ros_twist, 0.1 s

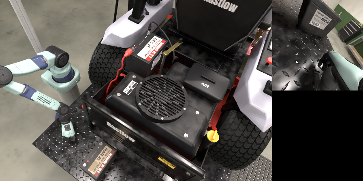R 345 -283 635, 0 0 -100, 79 -61 0, 12, tips 17 28 107, 17 66 108, 6 43 74, -10 41 66, -21 39 60. Camera 859 -480 1929, -23 50 -83, 84 54 9

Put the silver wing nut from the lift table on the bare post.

twist: {linear: {x: -0.001, y: 0.000, z: -0.046}, angular: {x: 0.00, y: 0.00, z: 0.00}}
gripper: {position: 0.012}
thumb: {thumb_x: 0.000, thumb_y: 0.000, thumb_z: 0.000}
index: {index_x: 0.000, index_y: 0.000, index_z: 0.000}
middle: {middle_x: 0.000, middle_y: 0.000, middle_z: 0.000}
ring: {ring_x: 0.000, ring_y: 0.000, ring_z: 0.000}
little: {little_x: 0.000, little_y: 0.000, little_z: 0.000}
